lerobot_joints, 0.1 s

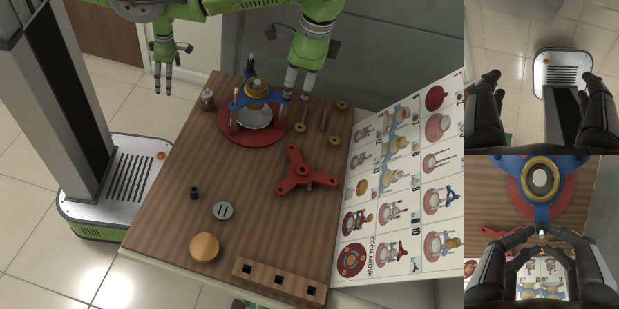R joints -3 13 54 38 131 133 56, 590 -168 1007, 0 0 -100, 19 98 0, 18, tips 18 -17 146, 18 17 146, -18 9 144, -18 -9 144. L joints -16 -30 1 95 158 79 -96, 208 161 696, 0 0 -100, 0 -100 0, 126, tips 18 74 147, 18 -74 147, -18 -74 147, -18 74 147. Torso joints 827. Base. Camera 483 -732 1526, -2 58 -81, 99 11 6
{"right_j1.pos": -3.2, "right_j2.pos": 12.6, "right_j3.pos": 54.0, "right_j4.pos": 38.4, "right_j5.pos": 131.4, "right_j6.pos": 132.7, "right_j7.pos": 55.6, "right_grip.pos": 14, "right_thumb_x.pos": 18.4, "right_thumb_y.pos": -17.2, "right_thumb_z.pos": 146.2, "right_index_x.pos": 18.4, "right_index_y.pos": 16.8, "right_index_z.pos": 145.9, "right_middle_x.pos": -18.4, "right_middle_y.pos": 9.3, "right_middle_z.pos": 143.7, "right_ring_x.pos": -18.4, "right_ring_y.pos": -9.0, "right_ring_z.pos": 143.7, "left_j1.pos": -16.0, "left_j2.pos": -29.7, "left_j3.pos": 0.8, "left_j4.pos": 95.4, "left_j5.pos": 157.8, "left_j6.pos": 78.6, "left_j7.pos": -96.2, "left_grip.pos": 100, "left_thumb_x.pos": 18.4, "left_thumb_y.pos": 74.0, "left_thumb_z.pos": 146.6, "left_index_x.pos": 18.4, "left_index_y.pos": -74.1, "left_index_z.pos": 146.5, "left_middle_x.pos": -18.4, "left_middle_y.pos": -74.0, "left_middle_z.pos": 146.6, "left_ring_x.pos": -18.4, "left_ring_y.pos": 74.1, "left_ring_z.pos": 146.5, "t1.pos": 826.8, "forward.pos": 0.0, "left.pos": 0.0, "turn_left.pos": 0.0}

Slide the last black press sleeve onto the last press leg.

{"right_j1.pos": -2.7, "right_j2.pos": 11.4, "right_j3.pos": 60.1, "right_j4.pos": 36.8, "right_j5.pos": 127.2, "right_j6.pos": 138.7, "right_j7.pos": 51.1, "right_grip.pos": 21, "right_thumb_x.pos": 18.4, "right_thumb_y.pos": -21.3, "right_thumb_z.pos": 146.2, "right_index_x.pos": 18.4, "right_index_y.pos": 21.7, "right_index_z.pos": 145.9, "right_middle_x.pos": -18.4, "right_middle_y.pos": 20.1, "right_middle_z.pos": 145.7, "right_ring_x.pos": -18.4, "right_ring_y.pos": -19.9, "right_ring_z.pos": 145.7, "left_j1.pos": -16.1, "left_j2.pos": -29.8, "left_j3.pos": 0.8, "left_j4.pos": 95.4, "left_j5.pos": 157.8, "left_j6.pos": 78.5, "left_j7.pos": -96.2, "left_grip.pos": 100, "left_thumb_x.pos": 18.4, "left_thumb_y.pos": 74.0, "left_thumb_z.pos": 146.6, "left_index_x.pos": 18.4, "left_index_y.pos": -74.1, "left_index_z.pos": 146.5, "left_middle_x.pos": -18.4, "left_middle_y.pos": -74.1, "left_middle_z.pos": 146.5, "left_ring_x.pos": -18.4, "left_ring_y.pos": 74.1, "left_ring_z.pos": 146.5, "t1.pos": 826.8, "forward.pos": 0.0, "left.pos": -0.1, "turn_left.pos": 0.0}
